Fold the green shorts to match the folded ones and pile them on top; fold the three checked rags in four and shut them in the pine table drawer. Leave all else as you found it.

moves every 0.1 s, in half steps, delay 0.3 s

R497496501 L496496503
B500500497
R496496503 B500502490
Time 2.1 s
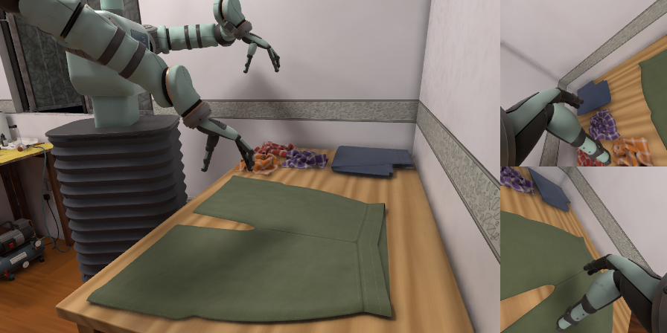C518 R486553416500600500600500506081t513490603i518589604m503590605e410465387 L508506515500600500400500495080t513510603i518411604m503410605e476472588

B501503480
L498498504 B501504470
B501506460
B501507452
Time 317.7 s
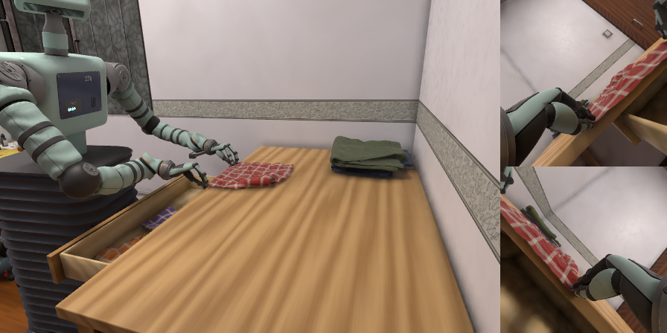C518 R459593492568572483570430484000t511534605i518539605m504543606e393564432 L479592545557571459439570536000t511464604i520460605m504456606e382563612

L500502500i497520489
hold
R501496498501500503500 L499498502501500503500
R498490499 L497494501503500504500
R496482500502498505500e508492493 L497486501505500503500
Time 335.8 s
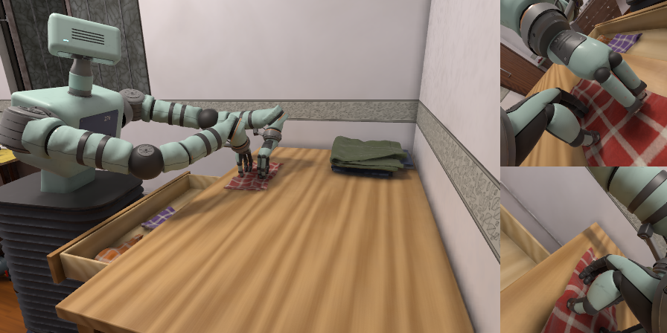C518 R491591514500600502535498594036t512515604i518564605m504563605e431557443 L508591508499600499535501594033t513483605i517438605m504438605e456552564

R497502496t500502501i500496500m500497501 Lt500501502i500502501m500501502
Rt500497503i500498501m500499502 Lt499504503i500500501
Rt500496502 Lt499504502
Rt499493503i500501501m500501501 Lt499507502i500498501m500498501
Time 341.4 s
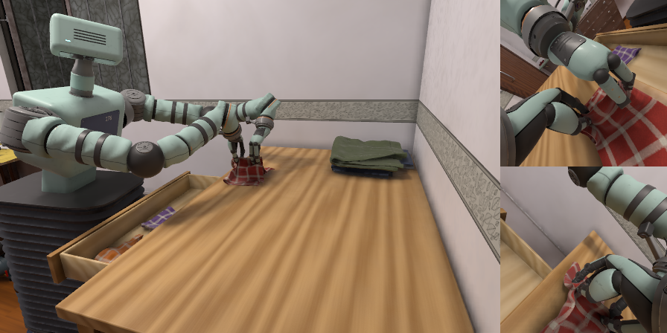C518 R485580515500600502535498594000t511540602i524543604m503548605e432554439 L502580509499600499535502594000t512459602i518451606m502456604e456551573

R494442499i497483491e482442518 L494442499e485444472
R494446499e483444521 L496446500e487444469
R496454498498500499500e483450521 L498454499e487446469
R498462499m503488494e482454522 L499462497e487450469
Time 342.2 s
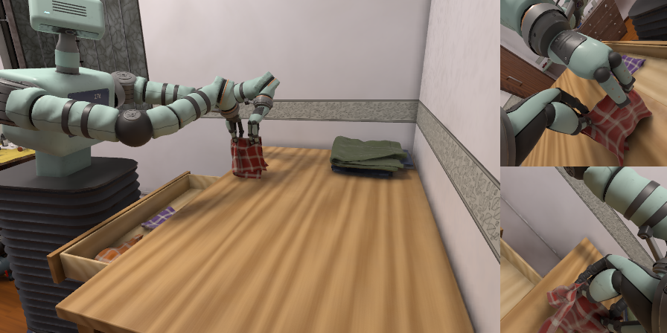C518 R484562516501600501535499594000t509541601i519544604m502549606e426535443 L502562509499600498535502594000t512459602i519451606m502456604e451532567

R496484500e482470527 L496482498502500501500e487452455
R496498500499500502500e490490520 L496496498e492474467
hold
hold
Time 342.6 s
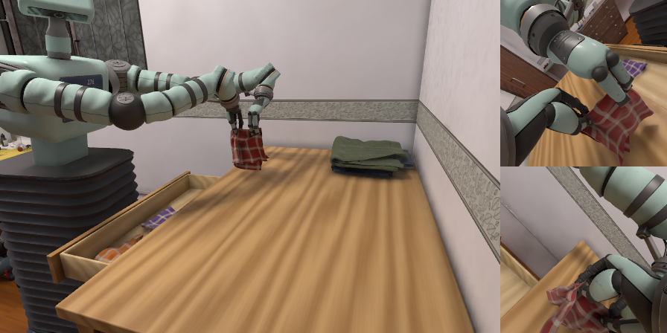C518 R485555515501600502535498594000t509541601i519544604m503549606e422525448 L502555509499600498535502594000t512459602i519451606m502456604e447521560

hold
hold
hold
hold
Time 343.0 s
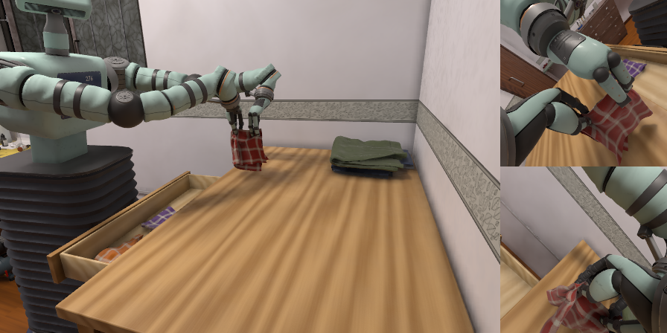C518 R485556515500600501535499594000t509541601i519544604m503549606e421524450 L502556509498600499535502594000t512459602i519451606m502456604e446518557

hold
hold
hold
hold
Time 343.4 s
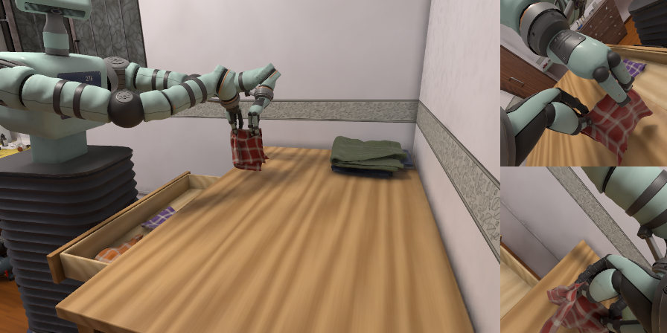C518 R485555515500600501535499594000t509541601i519544604m503549606e421524450 L502556509498600499535501594000t512459602i519451606m502456604e446519557

hold
hold
hold
L496494498
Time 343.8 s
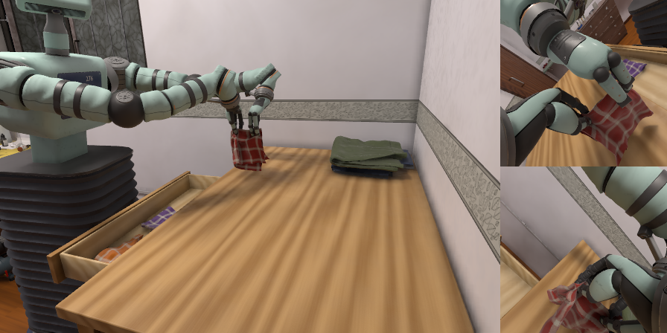C518 R485555515500600501535499594000t509541601i519544604m503549606e421524450 L502556509498600499535501594000t512459602i519451606m502456604e446519557

hold
hold
hold
hold
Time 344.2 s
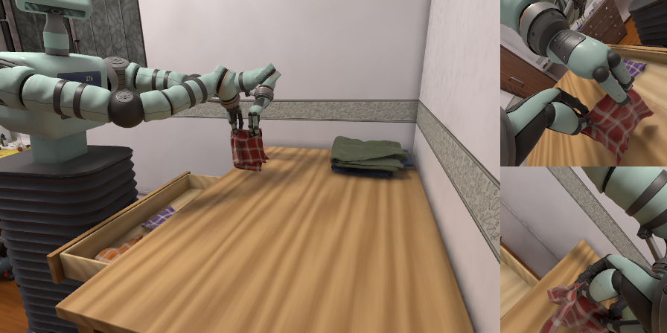C518 R485555515500600501535499594000t509541601i519544604m503549606e421524450 L502556509498600499535501594000t512459602i519451606m502456604e446519557

hold
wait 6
R479496496 L480492495
R460496491 L461492489
R440498486 L441494484
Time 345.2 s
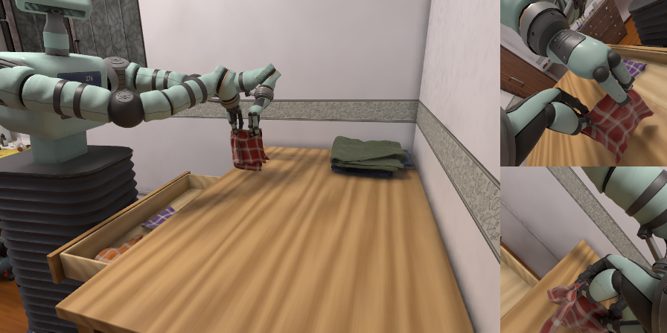C518 R485555515500600501535499594000t509541601i519544604m503549606e421524450 L502556509498600499535501594000t512459602i519451606m502456604e446519557

R425498480 L428496479
R420498476 L422496477
R421500474499498502500 L422496472501500498500
R424500473 L425498471
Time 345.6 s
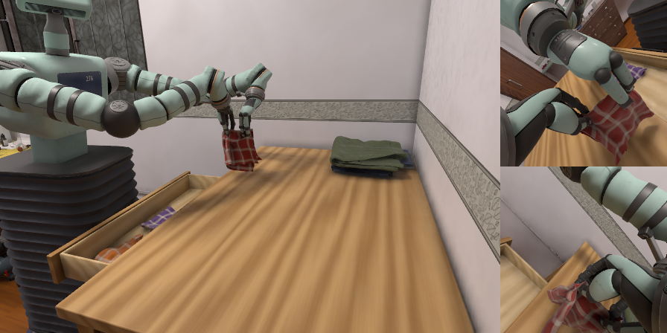C518 R476555513501600501535499594000t509541601i519544604m503549606e419529442 L493556507499600499535501594000t513459602i519451606m502456604e444526564

R427502472 L428498470
R429504468 L429500468
R429504467 L430502465
R429510464 L428508461
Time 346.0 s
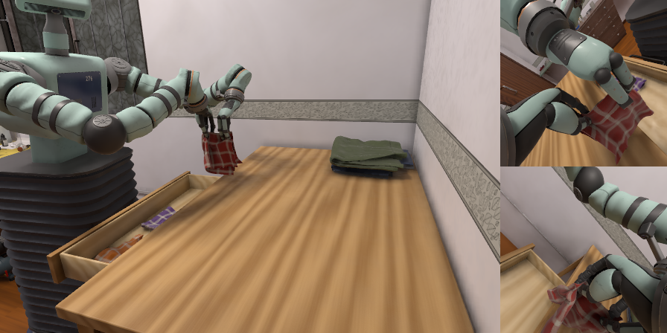C518 R459556507501600501535499594000t509541601i519544604m503549606e414535429 L476556501501600500535500594000t513459602i519451606m502456604e441534572

R426518460 L426516460e485532486
R429524460 L429522460e483536480
R433528460 L434526458
R441530461e451530460 L442530460
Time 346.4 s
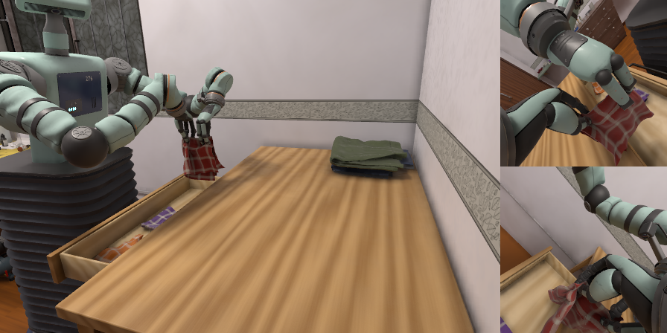C518 R444558500501600501535499594000t509541601i519544604m503549606e408539417 L461558493501600500535500594000t513459602i519451606m502456604e438539573

R452534462e450530466 L450532461
R460538464e449528468 L461536462
R469544464e446528470 L470542462
R474550467e445528477 L473548464
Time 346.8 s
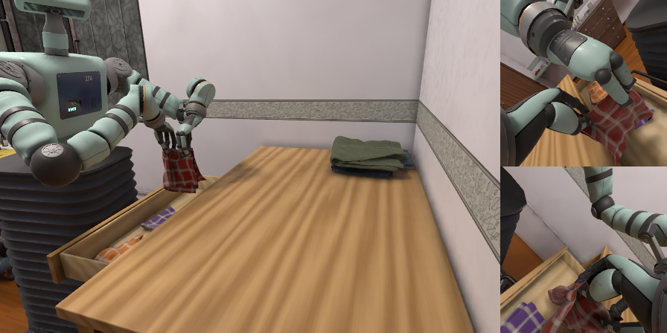C518 R430565491501600501535499594000t509541601i519544604m503549606e397545406 L448565484500600500535500594000t513459602i519451606m502456604e434547569

R479552471e446528482 L478550469
R484548483e459526493 L487546482
R493542496e473522504 L495540497
R504536515e490522520 L504534513
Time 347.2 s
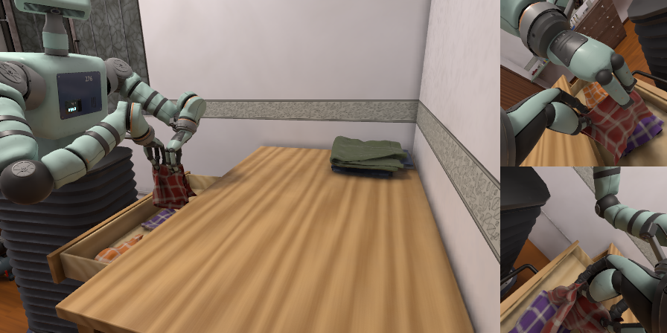C518 R424576483500600501535499594000t509541601i519544604m503549606e385552400 L441576476500600500535500594000t513459602i519451606m502456604e430554563

R508532529 L511530528
R511528537 L513526536
R512524539 L514522539
R512520539498500499500 L514518539
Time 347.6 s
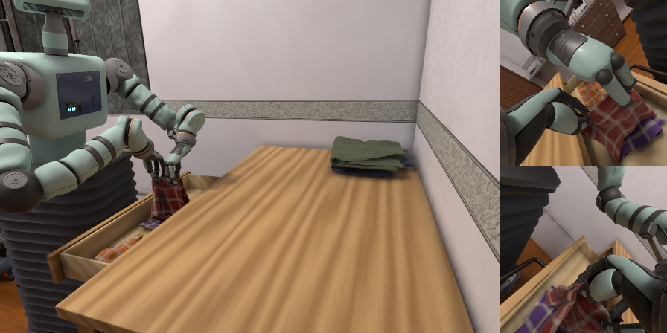C518 R423585483500600501534499594000t509541601i519544604m503549606e379557400 L441585476500600500535500594000t513459602i519451606m502456604e425559562

R512518539 L514516539498500499500
R512518539497500501500 L514516539
R513516540 L516514539498498499500
R513518540 L514514539
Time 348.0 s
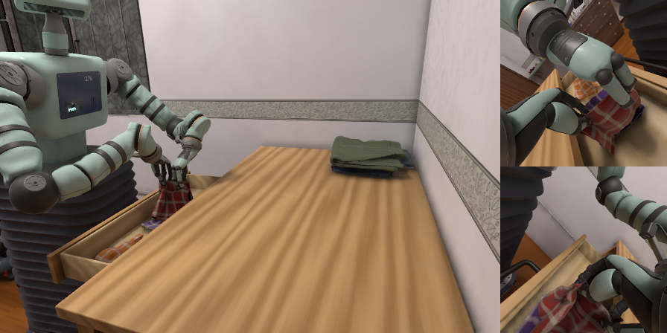C518 R426590491500600500535500594000t509541601i519544604m503549606e381561408 L443590484500600499535501594000t513459602i519451606m502456604e423561568

R512518539497500501500 L514516539498500499500
R512518539 L514518539496500500500e485510521
R512518539497500501500 L515516537e484510519
R510518534497500501500 L512514533497500501500
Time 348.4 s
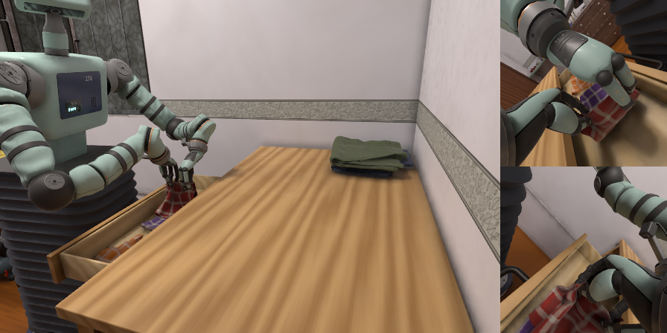C518 R429595500499600499535502594000t509541601i519544604m503549606e386563416 L446595493500600498534502594000t513459602i519451606m502456604e420562575

R508516529 L511512528
R506510523498500499500 L508510520498500499500
R504506515 L506504514
R500502509 L503500508
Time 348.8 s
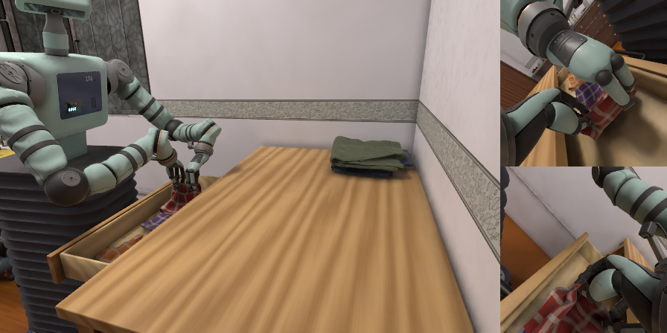C518 R432599507498600496535504594000t509541601i519544604m503549606e389564424 L449599500498600495534505594000t513459602i519451606m502456604e417564580

hold
hold
hold
R502502505 L503498504
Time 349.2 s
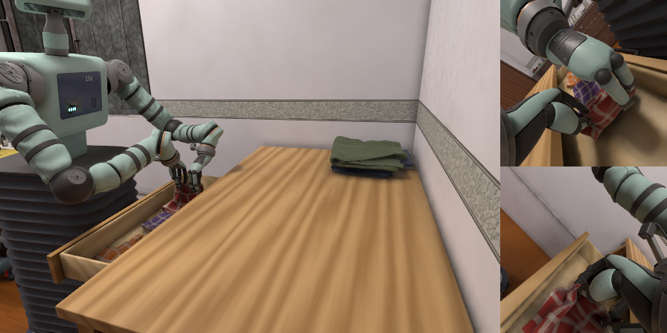C518 R433601510498600496535505594000t509541601i519544604m503549606e390565427 L450601503498600495534505594000t513459602i519451606m502456604e415564582

R503506513 L506502510498500499500
R504510518497498501500 L507508517
R506514523e506504532 L510512521498500499500
R510516525497500501500 L511512523497500501500
R508516524 L511512523497500501500
R507516526497500501500 L511514523498500499500
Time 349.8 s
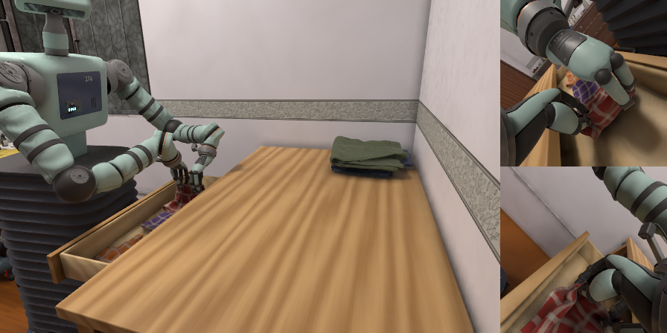C518 R434602512498600495534505594000t509541601i519544604m503549606e391565430 L451602505498600494534506594000t513459602i519451606m502456604e415565583

R507516526 L511514523496500498500
R508516524498500499500 L511514523
R506516523498500499500 L509512522498500499500
R504514522497500501500 L508512520
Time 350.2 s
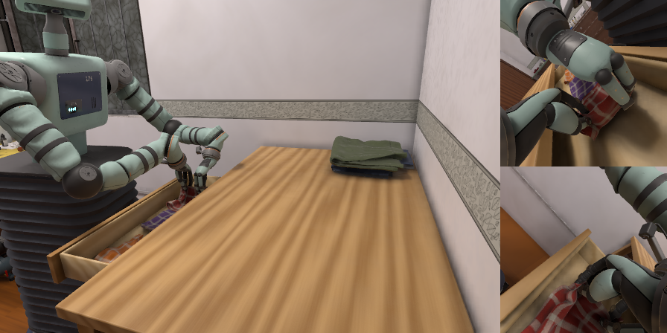C518 R436606517497600493534507594000t509541601i519544604m503549606e393565436 L453606511497600493535508593000t513459602i519451606m502456604e413565585

R504512520 L507510517497498501500
R502510514498500499500 L505506512
R500506509 L505502507
R500502504 L503500504
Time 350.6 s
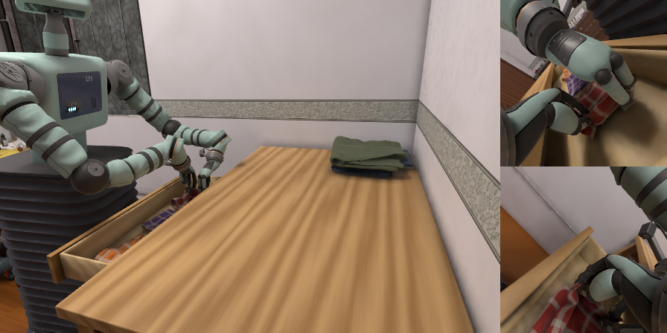C518 R438610522496600491534509593000t509541601i519544604m503549606e394565442 L455610516497600491535510593000t513459602i519451606m502456604e412565586

hold
R497498501
hold
Ri498484492
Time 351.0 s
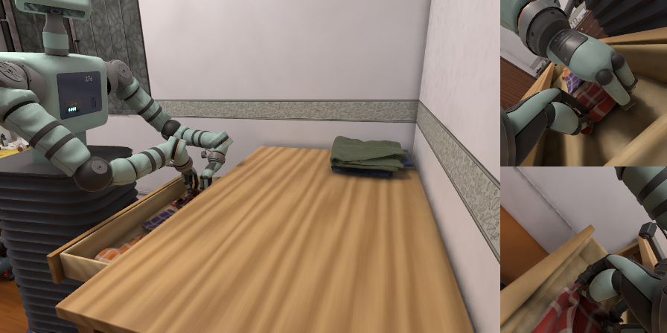C518 R439612524497599491535510593000t509541601i519544604m503549606e394564445 L456612518496599490534511593000t513459602i519451606m502456604e411565587

Rt506515492i498488494m501490495 Lt503484492i498518493m502505498
Rt505500500i499498499m501496498 Lt501499499i499508497m501500500
R497496501t504486503i500508501m501503499 L500494500503500499500t500514502i499497499m501492501
R499494502503500499500t505488503i499505501m501500499 Lt499511502i498501499m501496501
R499492502t506482503i499511501m501505499 L500492500t499517502i498495499m501490501
R500490500503500499500t502492502i499504501m500502500 L499488502504502497500t500508501i499497500m501496501
R501486503504498497500t500491500i500507500m500507500 L498486504t500509500i500492500m500492500
R501484503505500498500t499499500i500502500m500502500 L501482503504500497500t500502500i500497501m500498500
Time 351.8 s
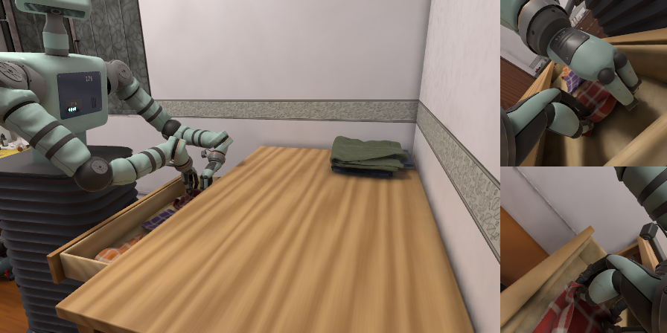C518 R439612525497600491535509593005t511532603i518549605m503551605e394565445 L457612518497600491534510594005t513468603i518450605m503451605e412565587

R499478502505500498500t499494500i500507500m500507501 L501476503505498498500t500506500i500493500m500493500
R498472499504500497500t500499500i500502500m500502500 L499472502505500498500t500502500i500498500m500497500
R498458495504500497500t500493500i500507500m500507500 L498460499505500498500t500506500i500493500m500493500
R497446492505500498500t500499500i500501500m500501500 L499448497505500498500t500502500i500498500m500498500
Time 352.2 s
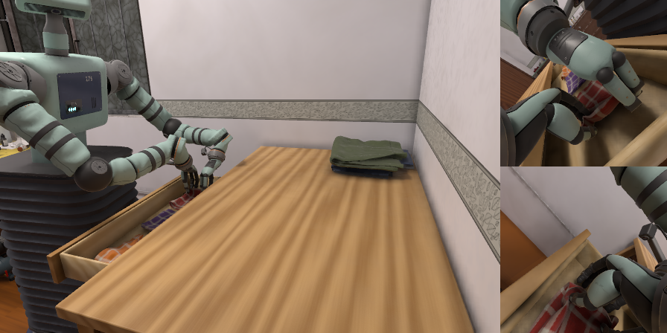C518 R439609526498600494534506594021t513522604i517556605m504556605e394564445 L457609519498600493535507594021t513478604i517444605m504444605e413564588

R498440490505500498500t500495500i500505500m500505500 L501442498505500498500t500505500i500495500m500496500e520480505
R497440487504500500500t500498500i500501500m500502500 L501438498t500503500i500498500m500498500
R496446485504504500500t500496500i500503500m500504500 L504440502503494499500t500504500i500497500m500497500
R497456483503508499500t500498500i500501500m500501500e513484478 L508444506502488501500
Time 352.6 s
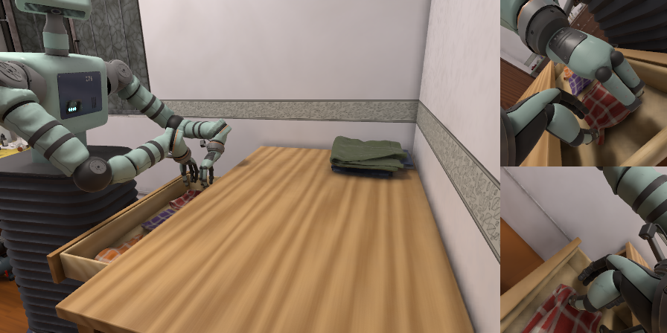C518 R439601525500600498534502594031t513518605i517561605m504561605e396563442 L457601519500600497534502594031t512482604i517439605m504438605e416560591

R499462479500510500500t500497500i500503500m500503500e522474471 L516446517500482500500t500502500i500498500m500498500
R499464475500510500500m500502500e517478471 L524446528500480500500t500502500i500498500m500498500
R497466470500510500500t500497500i500503500m500503500 L531446540500480500500t500502500i500498500m500498500
R497468465500512500500 L538448548500480500500t500502500i500498500m500498500
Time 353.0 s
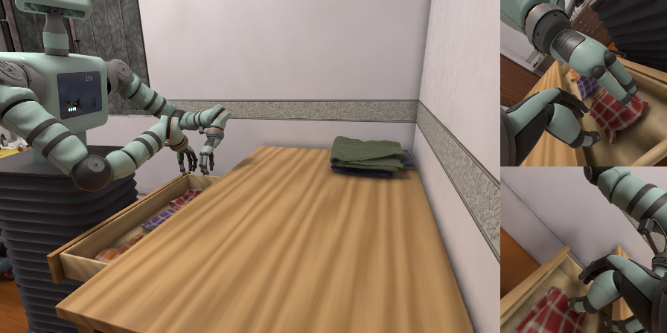C518 R439590522500600501537499593036t512515605i517564606m503564605e398561437 L459589520501600500530500595037t512485604i517436605m504436605e419555594

R497474465500512500500 L538454548500480500500
R497480470500508500500t500499500i500501500m500501500 L536460545500484500500t500502500i500498500m500499500
R497486474500506500500 L529470535500488500500
R498490481 L521478524500492500500
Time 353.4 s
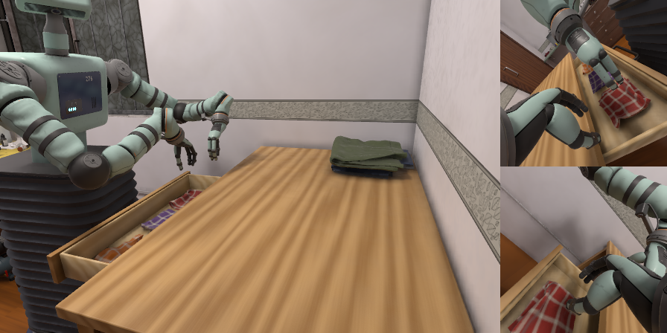C518 R439582516501600501545499589042t512512605i518566605m503567605e400557430 L466577529501600500514500599041t512487604i517434605m503434605e421548601

R498494490499502502500 L510486512
hold
hold
hold
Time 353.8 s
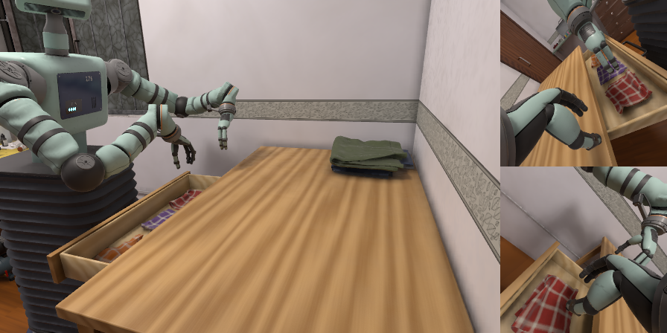C518 R439580511501600501550499587043t512512605i518567605m503567605e399556426 L473571537500600499505501600044t512489604i517432605m503433605e422543605

hold
L498498499500498500500
hold
R497496496
L496496498
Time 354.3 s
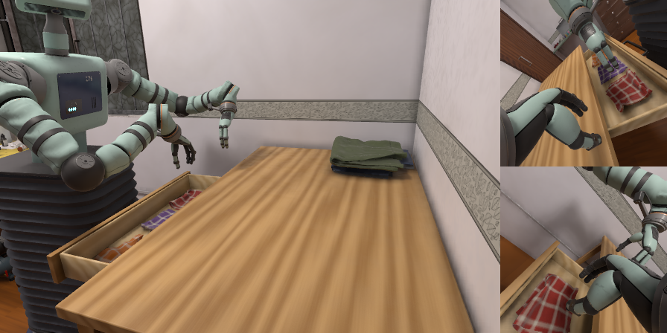C518 R439580510500600500550500587043t512512605i518567605m503567605e399556426 L474571537500600499504501600044t512489604i517432605m503433605e422543605

hold
R498498499
B499500500
B491500500
B477500500
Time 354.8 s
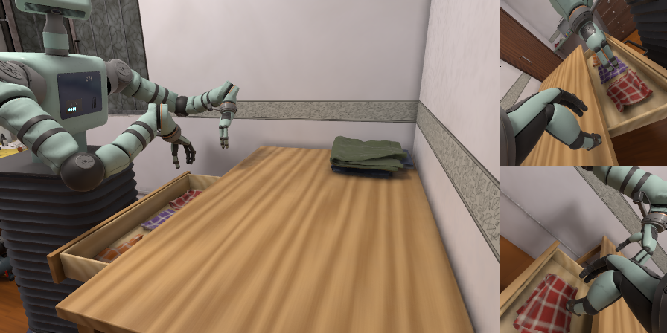C518 R439579510500600500550500587043t512512605i518567605m503567605e399556425 L474571537500600499503501600044t512489604i517432605m503433605e422543605

B462500500
B452500500
B449500501
B453500501
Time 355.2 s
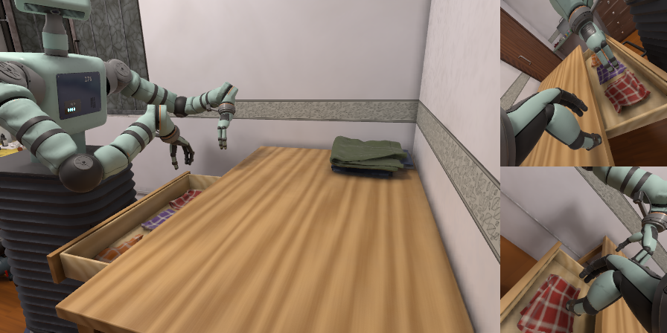C518 R436580511499600500550500587043t512512605i518567605m503567605e395556426 L471572538500600499503501600044t512489604i517432605m503433605e417543606

B462500500
B476500500
hold
hold
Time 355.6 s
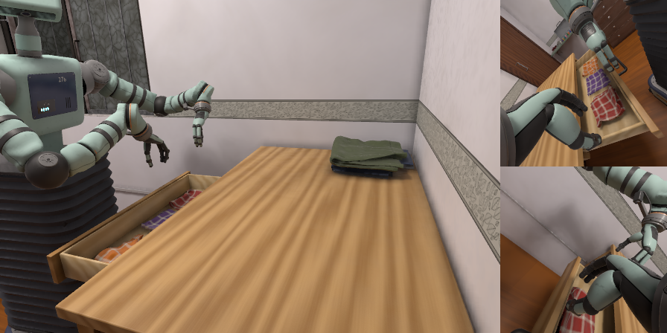C518 R412579516501600500550500587043t512512605i518567605m503567605e374556431 L446570543501600499503501600044t512489604i517432605m503433605e396543611

R502500479504504497500t500501500i500499500m500499500 B500500500
R490498457508510493500t500503500i500497500m500497500
R476494436515516488500t501505500m500498500
R474498422519520485500t501514498i500492499m500496499
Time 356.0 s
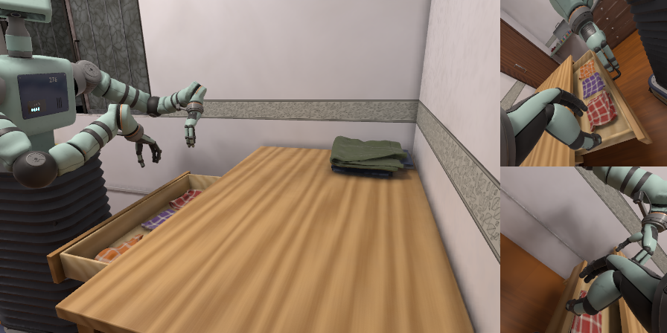C518 R408580517500600500550500587043t512512605i518567605m503567605e368556432 L442571544500600499503501600044t512489604i517432605m503433605e390543611

R480504416519522485500t500503500i500497500m500496500
R482506419518522487500t500508498i500494499m500496499
R481506423518522487500t500498500i500499500m500499500
R477506426517524484500t500501500i500497500m500495500
